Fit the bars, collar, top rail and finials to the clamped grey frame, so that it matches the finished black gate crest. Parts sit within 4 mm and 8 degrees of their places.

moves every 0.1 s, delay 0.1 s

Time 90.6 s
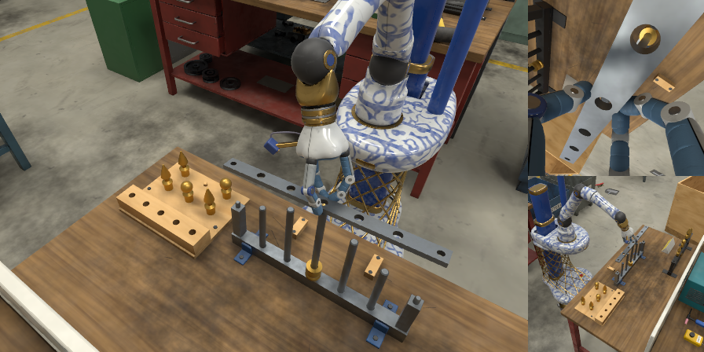C544 R529629368514590459561525575020t500467647i506508643m495508642e567555459

R500497501
R500498501501500501500
R501499501502500501500
R501499500
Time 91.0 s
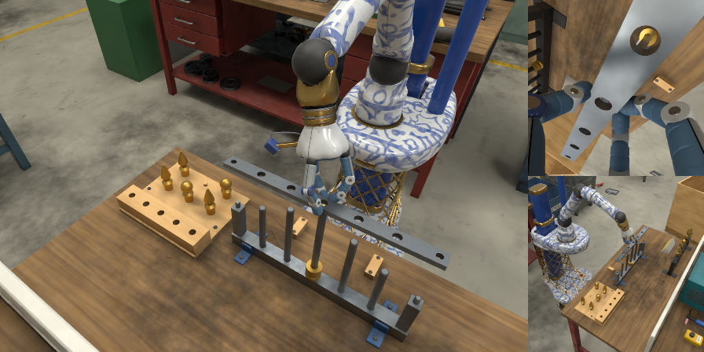C544 R529630368513590459561525576020t500467647i506508643m495508642e567555459

R501498500501500500500
R501499500
R501499500501501501500
R500499501502500501500
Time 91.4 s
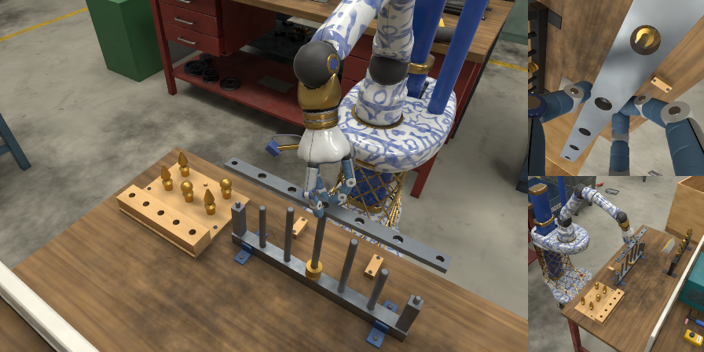C544 R530631367514591461561523576020t500467647i506508643m495508642e567556457

R500500501501500501500
R501502500
R501502501
R500502501
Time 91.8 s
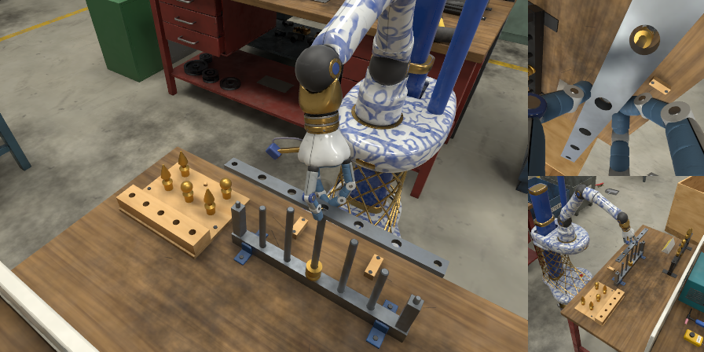C544 R530633367512592463561522576020t500467647i506508643m495508642e567556456

R500502501
R500501501
R500501501
R500502502
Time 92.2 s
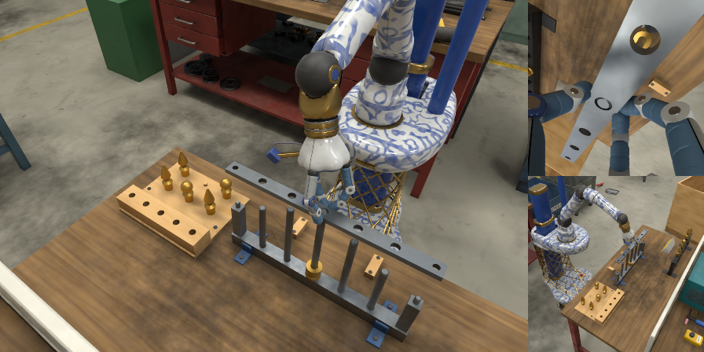C544 R530635367512592463561522576020t500467647i506508643m495508642e567557456

hold
hold
R500496501
hold
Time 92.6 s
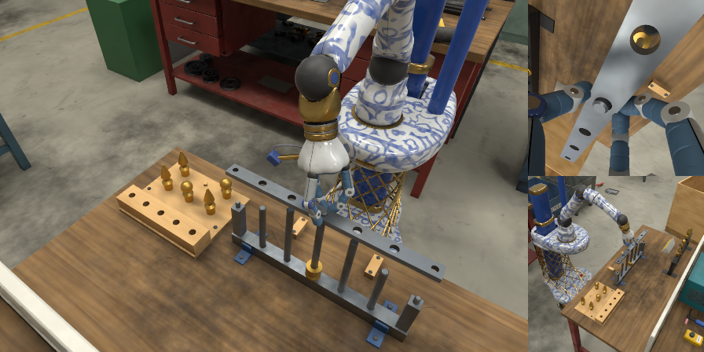C544 R530636367513592463561522576020t500467647i506508643m495508642e566557456

R500497501
R500502501500500500500
R500507500501500499500
R500510500
